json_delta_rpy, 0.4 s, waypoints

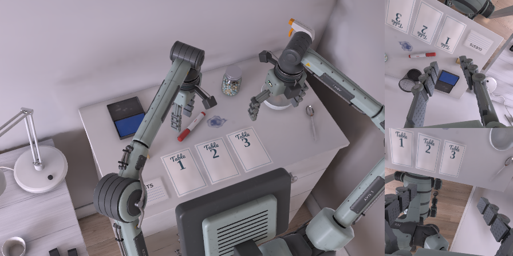R 414 -246 279, 0 0 -100, 0 -100 0, 116. L 488 -12 265, -1 0 -100, -61 79 0, 46. Camera -115 289 1258, 48 -26 -84, -39 -92 7

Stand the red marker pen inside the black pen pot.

{"right": {"position": {"x": 0.0, "y": -0.1, "z": 0.0}, "rotation": {"roll": 0.1, "pitch": 0.0, "yaw": 0.0}}, "left": {"position": {"x": 53.5, "y": -54.8, "z": -42.9}, "rotation": {"roll": -0.3, "pitch": -0.6, "yaw": 25.2}}}
